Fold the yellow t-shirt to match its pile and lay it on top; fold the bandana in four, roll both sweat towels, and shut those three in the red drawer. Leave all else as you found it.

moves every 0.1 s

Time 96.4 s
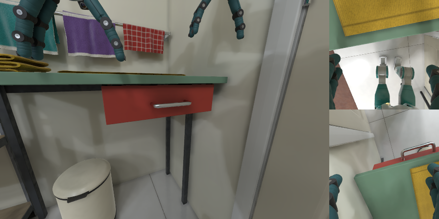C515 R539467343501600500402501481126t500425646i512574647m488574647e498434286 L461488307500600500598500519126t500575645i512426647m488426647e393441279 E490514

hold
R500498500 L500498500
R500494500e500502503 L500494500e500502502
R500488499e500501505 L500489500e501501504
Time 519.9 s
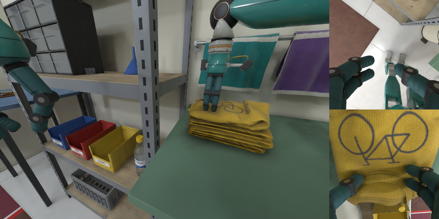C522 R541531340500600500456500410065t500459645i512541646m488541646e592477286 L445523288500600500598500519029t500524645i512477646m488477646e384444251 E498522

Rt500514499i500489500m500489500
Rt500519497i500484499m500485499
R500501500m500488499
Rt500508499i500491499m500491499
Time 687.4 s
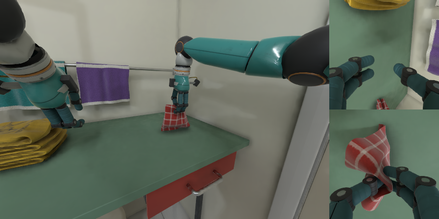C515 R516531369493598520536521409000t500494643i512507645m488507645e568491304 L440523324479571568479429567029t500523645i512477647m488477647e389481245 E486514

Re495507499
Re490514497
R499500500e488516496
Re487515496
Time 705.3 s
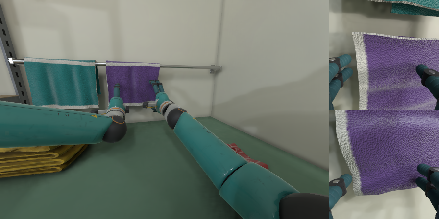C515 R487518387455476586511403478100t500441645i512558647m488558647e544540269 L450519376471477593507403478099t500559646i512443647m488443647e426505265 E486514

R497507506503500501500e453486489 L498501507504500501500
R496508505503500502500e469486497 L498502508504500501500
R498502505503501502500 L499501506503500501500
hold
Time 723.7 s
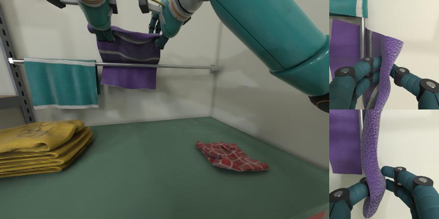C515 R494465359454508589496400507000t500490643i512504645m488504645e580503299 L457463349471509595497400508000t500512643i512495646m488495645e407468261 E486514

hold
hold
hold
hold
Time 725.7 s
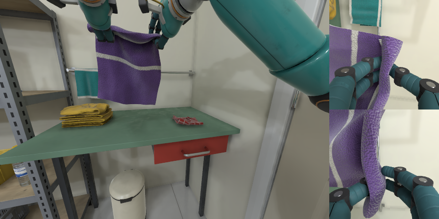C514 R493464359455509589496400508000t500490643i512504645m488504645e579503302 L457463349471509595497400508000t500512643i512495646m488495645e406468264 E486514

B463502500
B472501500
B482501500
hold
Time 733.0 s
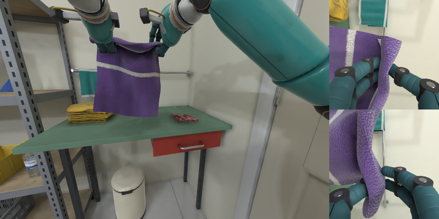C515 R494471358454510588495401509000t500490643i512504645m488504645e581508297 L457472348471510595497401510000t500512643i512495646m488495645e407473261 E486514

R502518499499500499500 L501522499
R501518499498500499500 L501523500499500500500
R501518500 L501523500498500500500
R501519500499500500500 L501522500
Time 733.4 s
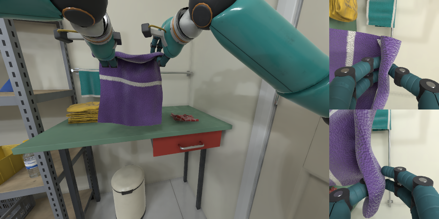C515 R495479358455513588494401511000t500490643i512504645m488504645e583512295 L458482348471513595496401512000t500511643i512495646m488495645e407478261 E486514

R501520500498500499500 L501523500498500500500
R500520501e504507495 L501523501
R500520502499500500500e504507495 L500521502499500499500
R501521503499500500500 L500522503
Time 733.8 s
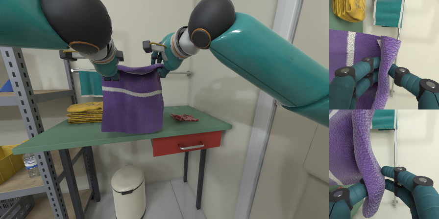C515 R495488358455515588493401513000t500490643i512504645m488504645e585516292 L458492348471515595496401514000t500511643i512495646m488495645e407483261 E486514

R501521504499500499500 L501522504499500500500
R500520507498500499500 L501521506498500500500
R499519510498500499500 L500519509498500499500
R498514514498500499500 L498515513497500499500
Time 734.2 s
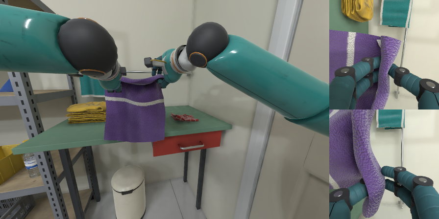C515 R495497361455517588492402515000t500490643i512504645m488504645e585519290 L458501351471517594495401516000t500511643i512495646m488495645e409487262 E486514

R497509518498500499500 L497510517
R495506521498500499500 L495505520498500499500
R495505521498500499500 L495504520498500499500
R495504521498500499500 L495503520498500500500
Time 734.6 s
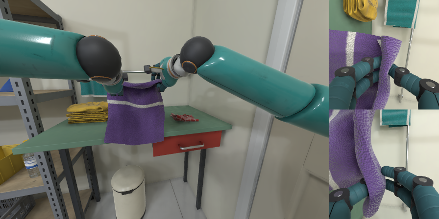C515 R493501370456521587491402518000t500490643i512504645m488504645e582518292 L456504359471521593494402520000t500511643i512495646m488495645e411488263 E486514

R494503521498500499500 L496503519498501500500
R494504522498500499500 L495504519498501499500
R495504521e492489507 L495504520498500499500
R496506521498500499500 L496505520498500500500
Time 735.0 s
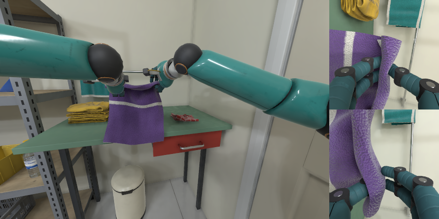C515 R491503379456523587489403521000t500490643i512504645m488504645e578514295 L454506368471524593493403523000t500511643i512495646m488495645e415487265 E486514

R496506521498500499500 L496506519498500500500
R495509520498500499500 L496509519498500499500
R495509520498500499500 L495508519498500499500
R495509520498500499500 L496508518497500499500
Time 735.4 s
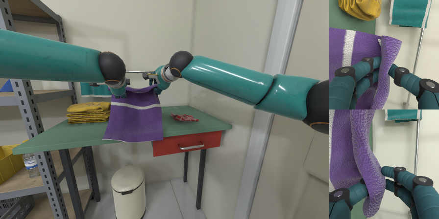C515 R489506388456527586488404524000t500490643i512504645m488504645e573510297 L452509377471527592492404526000t500511643i512495646m488495645e420488267 E486514

R496510519498500499500 L496509517497500499500
R496511518498500499500 L496510517498500499500m500515493
R496510517498500499500 L496510516498500500500
R497506510498500499500 L498506510
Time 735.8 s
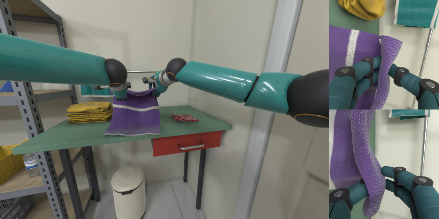C515 R487511396457530585487405527000t500490643i512504645m488504645e567508299 L450513384472531591491405529000t500511643i512495646m488495645e426488269 E486514

Li500516492
R500500500
hold
L500501500
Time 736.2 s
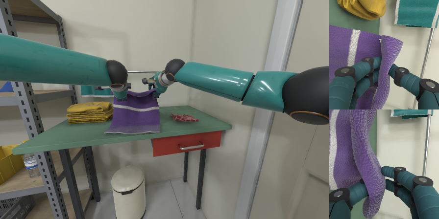C514 R486512397457531585486405528000t500490643i512504645m488504645e566507299 L450513385472531591491405529000t500511643i512495646m488495645e426488270 E486514

hold
hold
hold
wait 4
R501500499 L500500499 B502500500
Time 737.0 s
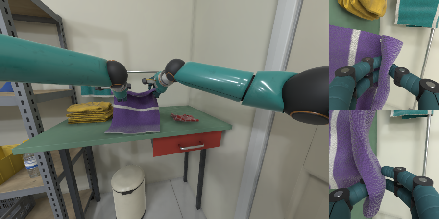C515 R486512397457531585486405528000t500490643i512504645m488504645e566507299 L450514385472531591491405529000t500511643i512495646m488495645e426489269 E486514

R501500497 L501500497 B503500500
R501500497 L501500497 B504500500
R501500496 L501500496 B505500500
R502499494 L501499494 B506500500
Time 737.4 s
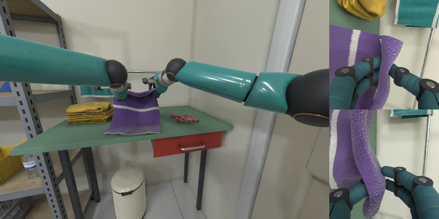C515 R487512395457531585486405528000t500490643i512503645m488504645e568508298 L450514383472531591491405529000t500511643i512495646m488495645e425489269 E486514

R502501493 L502500493 B507500500
R502501492 L502500493 B508500500
R502500492 L502500492 B509500500
R502500491 L503500491 B510500500
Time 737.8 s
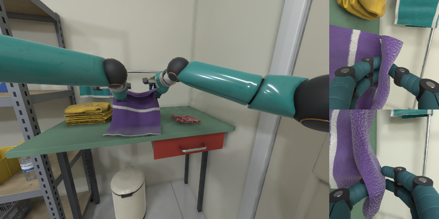C515 R488511392457531585486405528000t500490643i512503645m488504645e570510297 L451514380472531591491405529000t500511643i512495646m488495646e423489268 E486514

R503501490 L503500490 B510500500
R503501489 L503500489 B511500500
R503499488 L503500488 B512500500
R503500487 L503500488 B514500500
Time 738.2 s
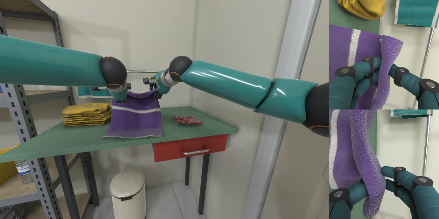C514 R490512387457531585486405528000t500490643i512503645m488504645e573512296 L453514375472531591491405530000t500511643i512495646m488495646e420489266 E486514

R504501487 L503500487 B514500500
R504500487e511503497 L503500487 B515500500
R504500485 L504499486 B515500500
R504500485 L504500485 B515500500
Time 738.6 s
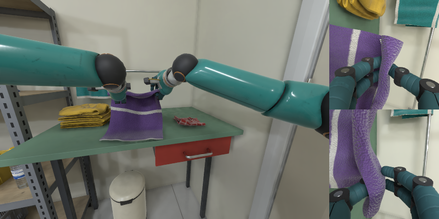C515 R491512380457531585486405528000t500490643i512503645m488504645e578514294 L455513368472531591491405530000t500511643i512495646m488495646e417490265 E486514

R504500485 L504500485 B516501500
R505500484 L504500485 B517501500
R504500484 L504500485 B517500500
R504501485 L504500484e494498497 B516500500
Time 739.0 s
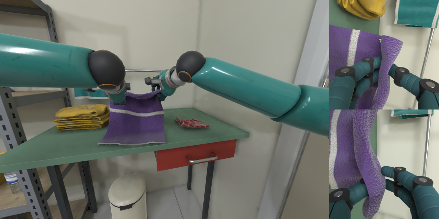C515 R493512373457531585486405528000t500490643i512503645m488504645e581517292 L457514361472531591491405530000t500511643i512495646m488495646e414491263 E486514

R505499484 L505499483e494497497 B517500500
R504499483 L505499483 B517500500
R504501484 L504501485 B517500500
R504501484 L504501485 B517500500
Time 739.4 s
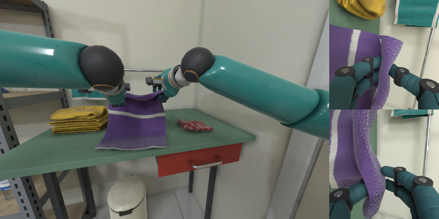C515 R495512366457531585486405528000t500490643i512503645m488504645e585519289 L459514354472531591491405530000t500511643i512495646m488495646e412490262 E486514

R505500484 L504499484 B517500500
R504500485 L504500484 B516500500
R504500485 L504500485 B516500499
R504500484e508502496 L504500485 B515500499
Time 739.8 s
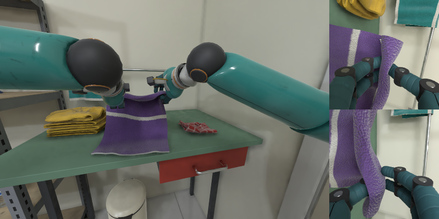C515 R497512359457531585486405528000t500490643i512503645m488504645e587521287 L461514347472531591491405530000t500511643i512495646m488495646e411491261 E486514

R504500485 L504500486 B515500500
R504500486 L504500486 B515500501
R504500487 L504499487500500499500 B514500500
R503501488 L504500488 B513500500
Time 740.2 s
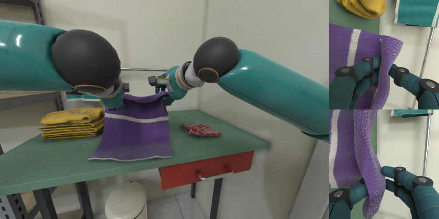C515 R499512353457531585486405528000t500490643i512503645m488504645e590522286 L462514341472531591491405530000t500511643i512495646m488495646e410492260 E486514

R503500488 L503500488500500500500 B513500500
R503499488 L503500488 B512500500
R503500490 L502500490 B511500500
R503500490 L502500490 B510501500
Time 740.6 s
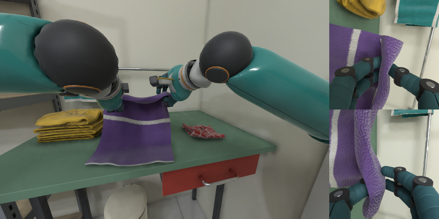C515 R500512348457531585486405528000t500490643i512503645m488504645e592524284 L463514337472531591491405530000t500511643i512495646m488495646e409492260 E486514

R502500491 L502500491 B509501500
R501500492 L502500492 B508500500
R501500493 L502500493 B507500500
R502500494 L503500494 B506500500
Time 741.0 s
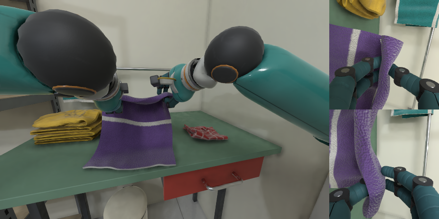C515 R501512345457531585486405528000t500490643i512503645m488504645e592525283 L464514333472531591491405530000t500511643i512495646m488495646e409493260 E486514

R502500495 L502500495 B505500500
R501500496 B504500500
R501500498 L501500498
L501500498 B501500500
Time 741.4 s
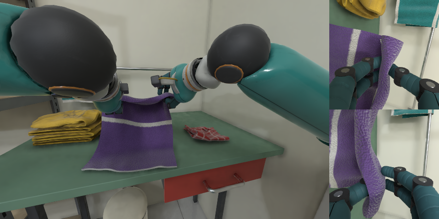C515 R502512344457531585486405528000t500490643i512503645m488504645e593525283 L465514332472531591491405530000t500511643i512495646m488495646e409493260 E486514

hold
R500499499
hold
R500500500
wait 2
R500500500
hold
R500501502 L500502502
R498506508499500500500 L498506509499500500500
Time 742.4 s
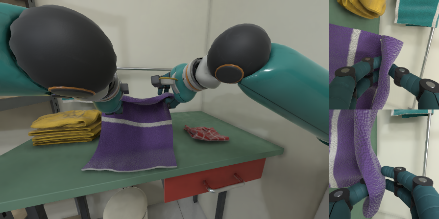C515 R502512344457531585486405528000t500490643i512503645m488504645e593525283 L465514332472531591491405530000t500511643i512495646m488495646e409493260 E486514

R497511513 L497510516
R497513515498500499500 L496512519498500499500
R497513515 L496512518498500499500
R497513514499499499500 L496512517498500499500
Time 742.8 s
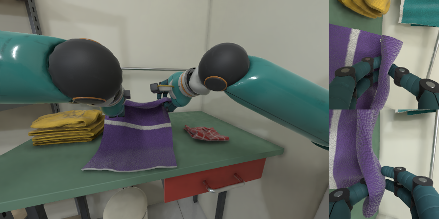C515 R500517350457534584485406530000t500490643i512503645m488504645e592526283 L463519340472534590490406532000t500511643i512495646m488495646e410495261 E486514

R497514514498500499500 L497513517
R498513515498500499500 L497512518498500500500
R497513516 L497513518498500500500
R497514515498500499500 L497513517498501499500
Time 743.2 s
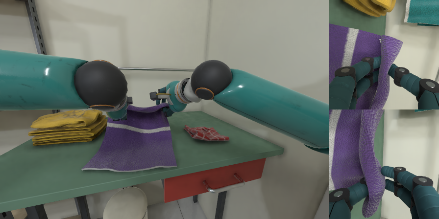C515 R499523357458536583483407532000t500490643i512503645m488504645e590526284 L462524347472536589489407535000t500511643i512495646m488495646e412496261 E486514

R497514515 L497513517498501499500
R497513515499500499500 L496512517
R498514515499500499500 L497514517498500500500
R498515515498500500500 L498514517
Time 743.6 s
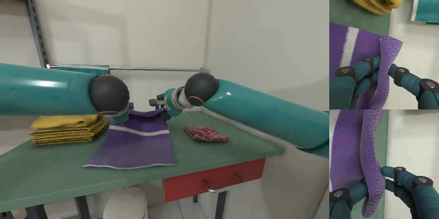C515 R498530363458539582482408534000t500490643i512503645m488504645e587526285 L460530355473539588489408537000t500511643i512495646m488495646e415498262 E486514

R498515515498500500500e496497504 L498513516499500499500
R497515515499500499500 L498514516498500499500
R498515515499500499500 L497514516
R498516514498499499500 L497514516499500500500
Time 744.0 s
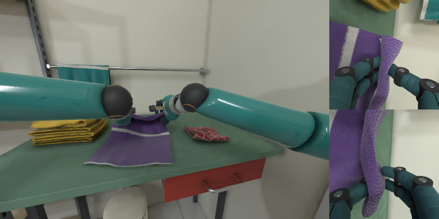C515 R497536370459541581481409536000t500490643i512503645m488504645e585525286 L459536362473541587488409539000t500511643i512495646m488495646e419499264 E486514

R498514513 L498513514498500499500
R499507508 L499507508
hold
L500500499
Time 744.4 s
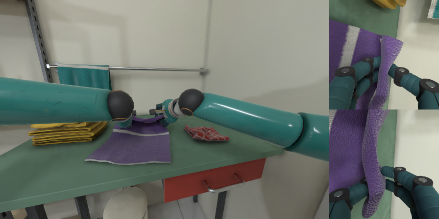C515 R496540373458542581481409537000t500490643i512503645m488504645e583525287 L459540366473543586487410541000t500511643i512495646m488495646e422500265 E486514

R500500499
hold
hold
R500503499499503500500 L500502504500502500500
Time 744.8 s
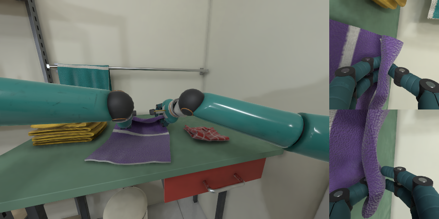C515 R496540373459542581481409537000t500490643i512503645m488504645e583525287 L459540366474543587487410541000t500511643i512495646m488495646e422501265 E486514

R499506499498505499500 L500504507499505500500
R499508498498506499500 L499505508498506500500
R500508498498507499500 L499504507498506499500
R500509497497507499500 L500506505497506499500
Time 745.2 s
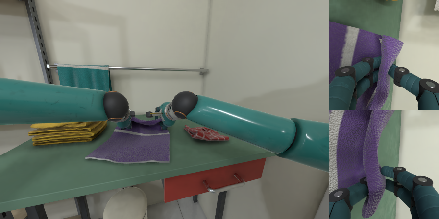C515 R496544372467545583483411542000t500490643i512503645m488504645e579528286 L459542370482545587490411544000t500511643i512495646m488495646e421500264 E486514

R500508496497507499500 L500506503497506500500
R500508494497506499500 L500506501497505500500
R500507493497505499500 L500505499497504499500
R500506493497505499500 L500505498497503499500
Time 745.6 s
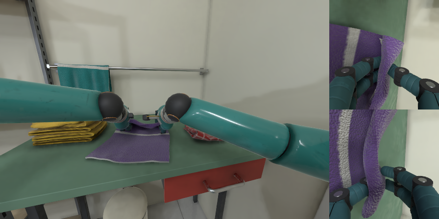C515 R497547370475549583486413547000t500490643i512503645m488504645e575530284 L459545370488549586493413549000t500511643i512495646m488495646e419499264 E486514

R500506493497505499500 L500505498497503500500
R500506492497504499500 L500505497497503500500
R501505493498504500500 L500504496497502499500
R501503496499502500500
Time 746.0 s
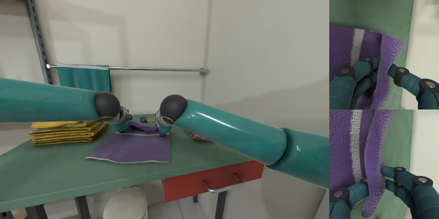C515 R497550367480553583488415551000t500490643i512503645m488504645e573531283 L459547368491553584494415553000t500511643i512495646m488495646e418499264 E486514

R500501498 L500501499
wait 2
R500499500
Rt500511495i500494496m500493496 L500499500t500489495i500509495m500508496
R500498500t500499500i500506500m500506500 Lt500501500i500496499m500496499
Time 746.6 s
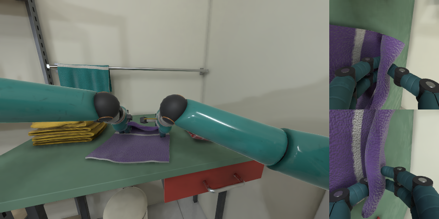C515 R497549366480553583488415551000t500490643i512503645m488504645e573532283 L459547368491553584494415553000t500511643i512495646m488495646e417499263 E486514

Rt500491502i500515502m500514501 L500498500t500508502i500487501m500487501
R500498500t500489502i500515502m500515501 Lt500510503i500486501m500487501
R500498500t500491502 L500499500t500509502m500489501
Rt500496501m500505501 L500499500t500504500i500496500m500496500
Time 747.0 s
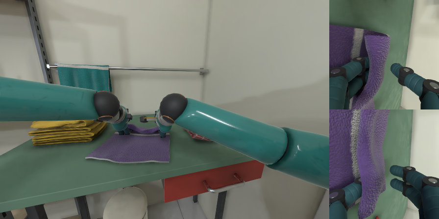C515 R497549366480553583488415551021t500480645i512518647m488518646e573531283 L459547368491553584494415553021t500520646i512481647m488481647e417498263 E486514

R500499500t500499500i500501500 Lt500501500
L500499500
Lt500499500
Rm500499500
hold
L500500499
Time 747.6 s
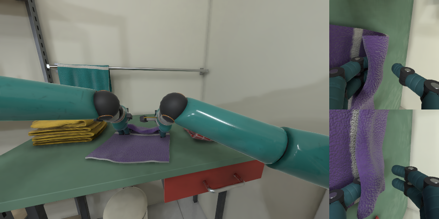C515 R497548366480553583488415551023t500479645i512520647m488519647e573531283 L459546368491553584494415553023t500520645i512481647m488480646e417498263 E486514

R500500495 L500500494
R500500489 L500500489
R500500487 L500500488
R500499487e504502497 L501500487
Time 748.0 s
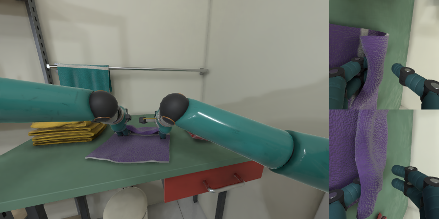C515 R497548363480553583488415551023t500479645i512520647m488519647e573533282 L459546364491553584494415553023t500520645i512481647m488480646e415498262 E486514

R501500487e504502497 L500500487
R501501487e503503496 L500499488
R500500487498500500500 L500500488499500500500
R501498488496500499500 L500499488497500500500
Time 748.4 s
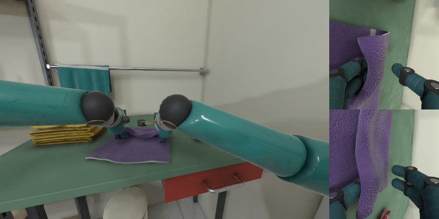C515 R497548357480554582488416552023t500479645i512520647m488519647e575534280 L459546359491553584494416553023t500520645i512481647m488480646e411499260 E486514

R501495490494500498500 L501496489493500500500
R500492492491500498500 L501491492491501499500
R500488495490501498500 L500489496490500499500
R499488497492500498500 L500490498491500499500
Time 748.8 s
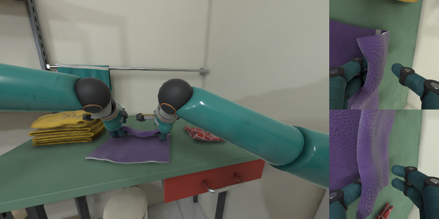C515 R498545353482564575486423562023t500479645i512520647m488519647e573532283 L459543355492563577493423563023t500520645i512481647m488480646e410493261 E486514

R499493499495500499500 L501493499
R500498500 L500498499498500500500
L500500500
hold
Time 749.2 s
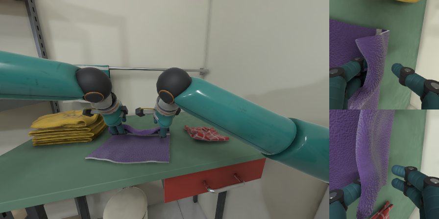C515 R497544353483567572485426565023t500479645i512520647m488519647e572530284 L459542354492567574493426567023t500520645i512481647m488480646e410491261 E486514

hold
R500500500t500504500i500496500m500496500 Lt500496500i500504500m500504500
R500501499i500495500m500495500 L500501499t500495500i500505500
Rt500504500i500495500m500495500 Lt500495500i500505500m500505500
R500501499t500504500i500495500m500495500 L500501499t500495500i500505500m500505500
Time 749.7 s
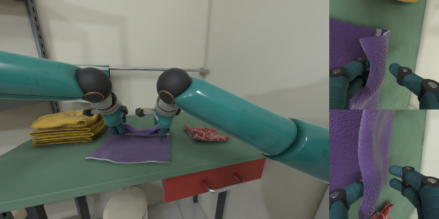C515 R497544353483567572485426565015t500483645i512515647m488515647e572530284 L459542354492567574493426567014t500516645i512485647m488484646e410491261 E486514

Rt500504500i500495500m500495500 L500501499t500495500i500505500m500505500
R500501499t500504500i500495500m500495500 Lt500495500i500505500m500505500
R500501499t500504500i500495500m500494500 L500501500t500495500i500505500m500505500
R500501499t500504500i500495500m500494500 L500501500t500495500i500506500m500505500
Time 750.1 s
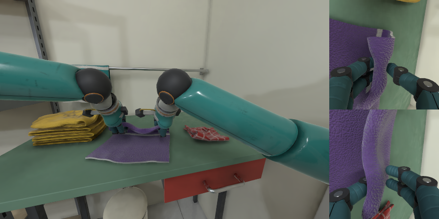C515 R497544352483567572485426565005t500488645i512510647m488509647e572530284 L459542354492567574493426567004t500511646i512490647m488489647e410491261 E486514

Rt500504500i500494500m500494500 L501501499t500494500i500506500m500506500
R500501500t500505500i500494500m500494500 L501501499t500495499i500507499m500506499
R500501500i500494499m500493499 Lt500498499i500509499m500508499
Rt500506498i500495498m500494498 Lt500498498i500507498
